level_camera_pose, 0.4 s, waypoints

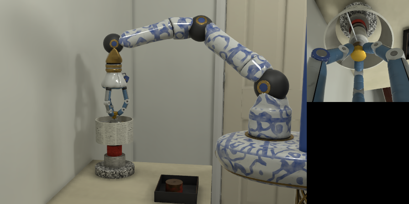R -145 254 1437, 0 100 0, 57 0 -82, 21, tips 0 -16 146, 16 9 146, -17 12 146. Base. Camera 489, 0 15 99, 100 0 0
R464564609500600500557500418021t500500500i500500500m500500500 B500500500

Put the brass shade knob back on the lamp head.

R464564609500600500462500408007t499512494i486494493m515486491
